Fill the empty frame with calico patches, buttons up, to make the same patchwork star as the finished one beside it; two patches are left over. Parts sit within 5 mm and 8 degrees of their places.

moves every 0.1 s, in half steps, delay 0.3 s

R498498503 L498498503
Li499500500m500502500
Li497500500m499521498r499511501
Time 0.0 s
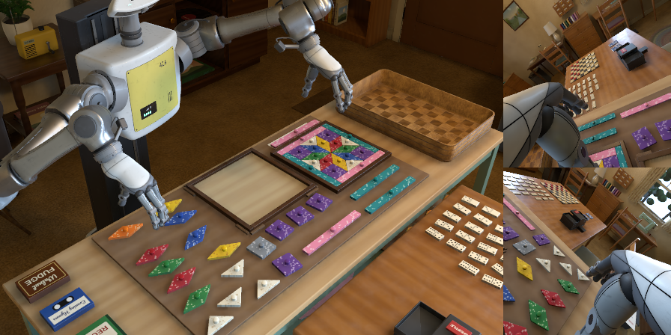C537 R434718496500600500584500445104t509490633i525612635m507613635r489613631e339716512 L547698587500600500417500555104t509510633i525388635m507387635r489387631e536670685

Li494500500m498547484r499545493
L501498503i493500500m500558458r500563468
Lm501542454r501554444
Li497500500m502518467r502525450
hold
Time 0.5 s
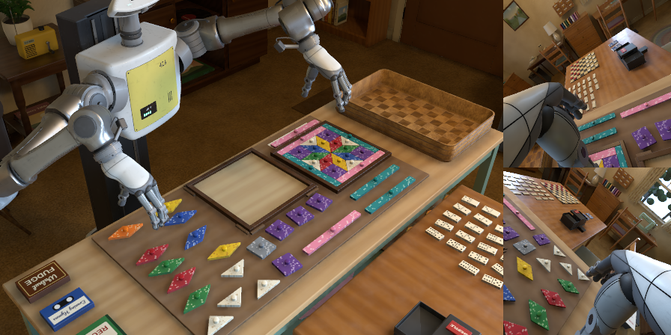C537 R434718496500600500583500445104t509490633i525612635m507613635r489613631e339716512 L547698587500600500417500555088t509510633i520388635m505424626r487418629e536670685

Lm500501493
Lm500500495r500500497
Ri499500500m500498500
Ri497500500m499479498r500489501
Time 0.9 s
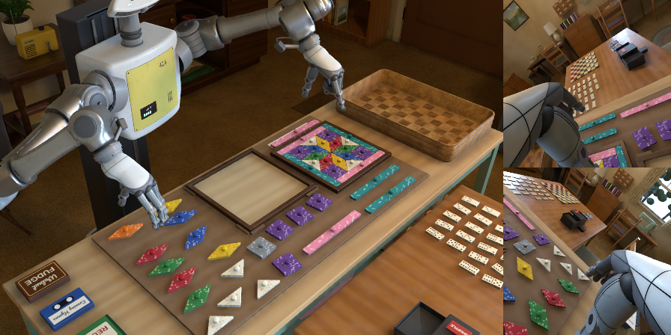C537 R434718496500600500583500445104t509490633i525612635m507613635r489613631e339716512 L547698587500600500417500555073t509510633i516388634m507453585r489457574e536670685

Ri494500500m498453484r499455493
Ri493500499m500442458r499437468
Rm501458454r500446443
Rm502482467r501475449
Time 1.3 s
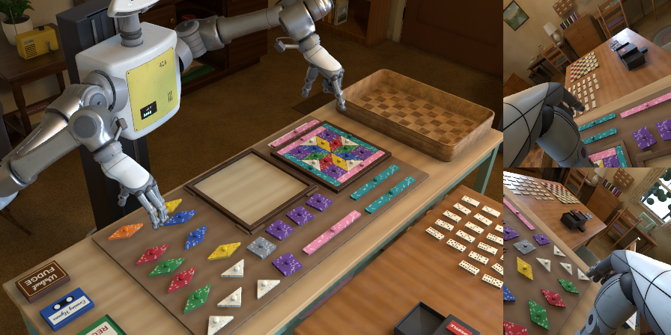C537 R434718496500600500583500445103t509490633i524612635m506607635r489611632e339716512 L547698587500600500417500555073t509510633i516388634m507453581r489457571e536670685

Rr501495476
Rm500499493r501499493
Rm500500495r501501497
R500494507t500504501i499492502 L498500511t501496501i500506501
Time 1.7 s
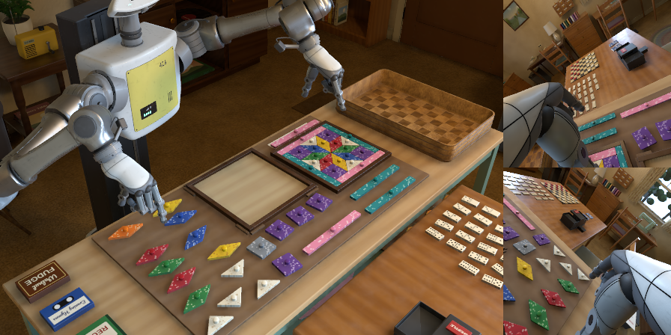C537 R434718496500600500583500445074t509490633i517612634m506548588r488543580e339716512 L547698587500600500417500555073t509510633i516388634m507453580r489457571e536670685

R505480526505500508500t501507501i499489502 L498500534501500503500t501493501i500509501
R511466548510500515500t502510500i500487501 L498498562503500507500t502490501i500511501
R516450570513500522500t502510500i500489500 L499498588504500509500t502490500i500510500
R514444581515500525500t501510500i500490496e546400486 L496498603505500510500t502491500i500511498
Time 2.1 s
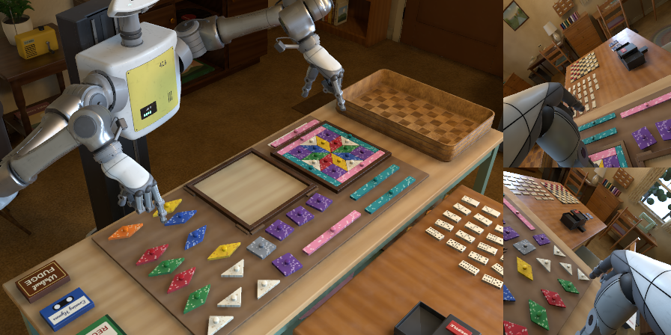C537 R434718496500600500583500445072t509491633i517611634m506547581r490543572e339716512 L547698588500600500417500555072t509509633i516389635m507453580r489457571e536670686

R513440583517500526500t502510497i500490493e570422481 L496498607507500511500t502491497i500511494
R513442583518500525500t502510493i500490490e588448478 L496498607507500511500t502491494i500510491
R514448574516500524500t502510490i500491491e583454482 L495500609507500511500t502490491i500509490
R511460560512498519500t503510491i501491495e567462489 L496498615509500512500t502490491i500509494
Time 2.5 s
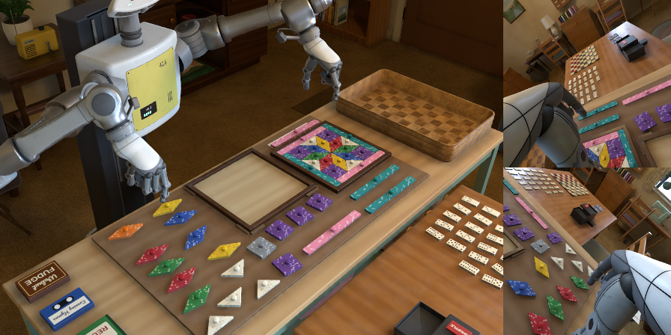C537 R437708511484598510582519446048t511505634i516592634m507547581r490544571e348694509 L546698606494600503417493555049t511495634i516407634m507453580r489457571e537671704

R507472539507498511500t502510494i501490498e543472495 L496498619509500512500t502490494i501510498
R502488520504500505500t501509498i501490500e521492496 L493498620509502512500t502491497i501511500
Ri500495500 L494498618509500512500t501493499i501505500
Rt501504500i501496500 L495498616509500512500i501505500
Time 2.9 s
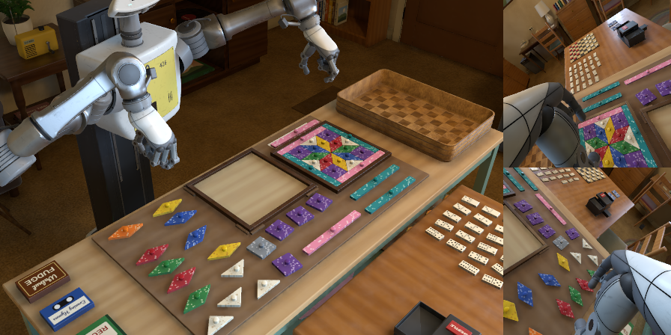C537 R439700523470594519578535448031t514517624i517581624m507547581r490544571e359687507 L546699625488599508417486554032t514484625i516418624m507453580r489457571e535672718

R498498499t500504500 L495500616509500512500t501496500
L496500619509500512500t501496500
Rt501504500 L496498619509500512500t501495500
Rt500504499i500496499 L494498618509500512500t500497499i500505498
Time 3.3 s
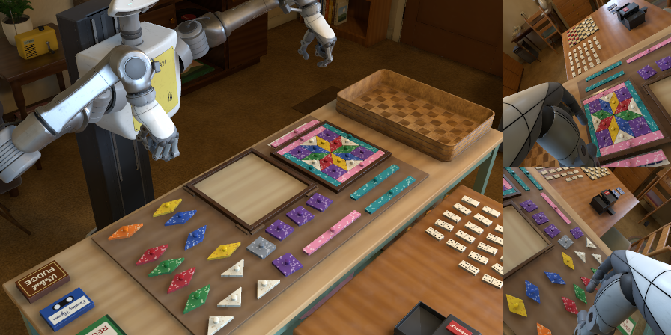C537 R439698526468593520577538449017t516526622i518572624m507547580r490544571e361685506 L545699652479597513419475553018t516474622i518428624m507453580r489457571e525674742

Rt500501500i499500500 L496498600507500511500t500499500i500501500
Rt500501500i499500500 L496498577505500508500t500499500
Rt500501500 L498498546504500505500
hold
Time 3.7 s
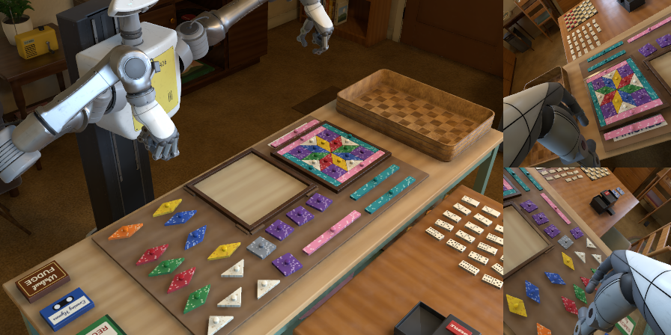C537 R439698526468593520577538449011t516530622i518569623m507547580r490544571e361685506 L544699676472594519421466551011t516470622i518431623m507453580r489457571e513673758

Rt500501500
L498500499
hold
hold
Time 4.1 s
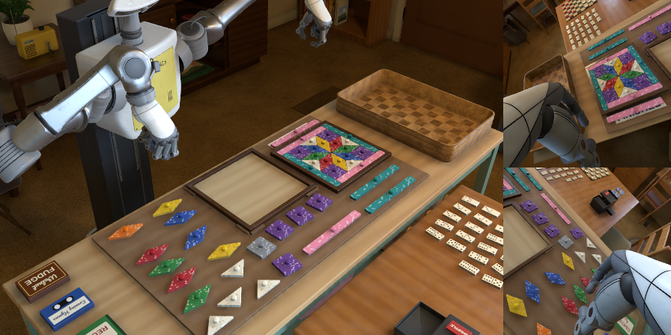C537 R439698526468593520577538449011t516531622i518570623m507547580r490544571e361685506 L544698684469593520422463551011t516469622i518430624m507453580r489457571e510673762

hold
R496498502 L496498502
hold
hold
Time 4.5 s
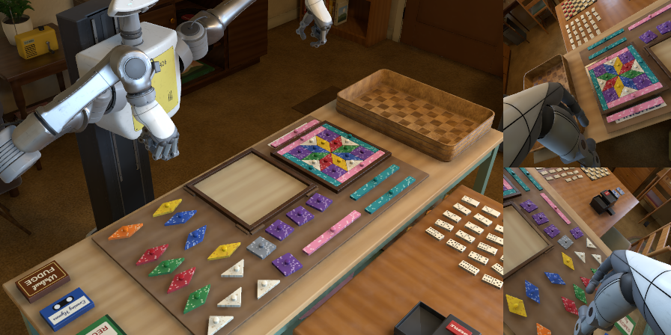C537 R439698526468593520577538449011t517531622i518570623m507547580r490544571e361685506 L544698684469593521422463551011t516469622i518430624m507453580r489457571e510673761

L497498501
hold
R497498501 L497496501
R497490501e500492500 L497488501e501490498
R497476501e501480498 L497476501e501476498
R497462501e503466499 L497462501e501462498
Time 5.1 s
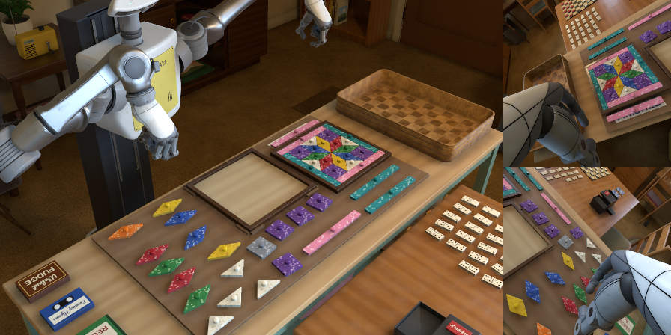C537 R439698526468593520577538449011t517531622i518570623m507547580r490544571e361685506 L544698684469593521422463551011t516469622i518430624m507453580r489457571e510673762

R497452501e505460499 L497452501e505458496
R497444501e508456498 L497444501e506458494
R499450502e505458499 L497450501e505458496
R499458502e503460499 L497456501e504460498
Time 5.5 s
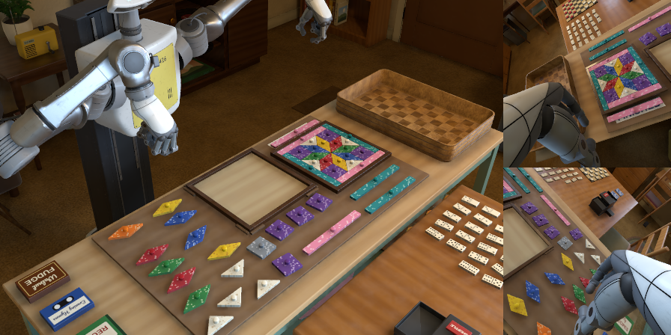C537 R439694526468593520577537449011t517531622i518570623m507547580r490544571e361681506 L544694684469593521422463551011t516469622i518430624m507453580r489457571e509668762

R497460501e503462499 L499458502e504460498
R497456501e504462498 L499456502e504460498
R497456501e504460498 L497456501e504458498
R497454501e503458499 L497454501e504456498
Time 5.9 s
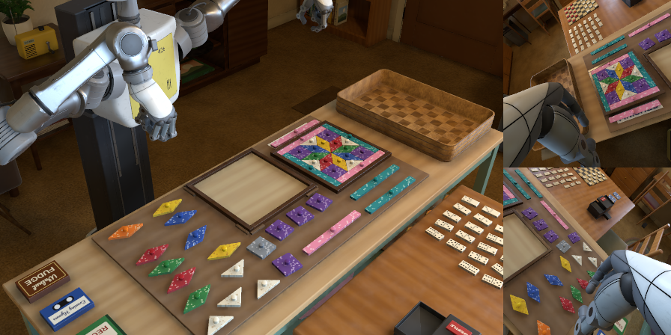C537 R439684526468593520577537449011t517531622i518570623m507547580r490544571e361672506 L544684684469593521422463551011t516469622i518430624m507453580r489457571e510660761

R497456501e501458498 L497454501e502456497
R497456501e503460499 L497456501e502458497
R497462501e503464499 L497462501e503462499
R497460501e503462499 L497460501e503460499
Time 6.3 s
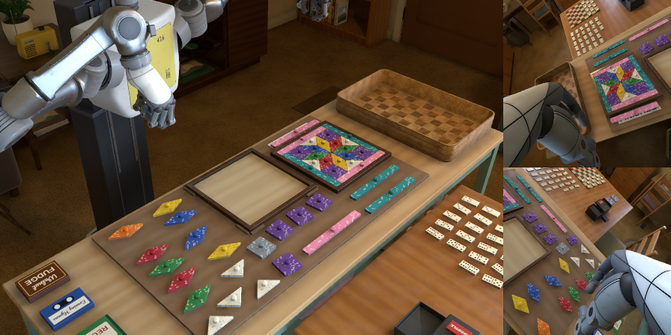C537 R439674526468593520577537449011t517531622i518570623m507547580r490544571e362661506 L544674684469593521422463551011t516469622i518430624m507453580r489457571e510648761

R499462502e501462498 L497462501e503460499
R497470501e498466499 L497470501e500462500
R497486501e498482499 L499486502
hold
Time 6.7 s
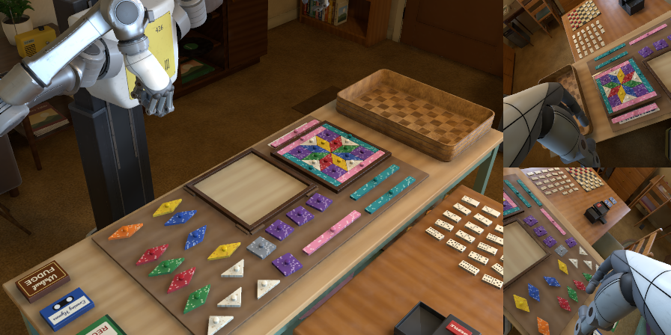C537 R439665526468593520577538449011t517531622i518570623m507547580r490544571e361652506 L544666684469593521422463551011t516469622i518430624m507453580r489457571e510640761

hold
hold
hold
B500500499
